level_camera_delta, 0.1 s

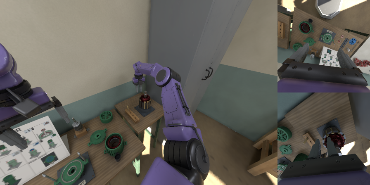R 0 465 681, 1 100 -2, 93 0 37, 24. L -279 253 162, 0 100 0, -63 0 -78, 94. Base. Camera 670, 0 58 81, 100 0 0

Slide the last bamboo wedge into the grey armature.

R463503478499438500500 L500500500 B500500500
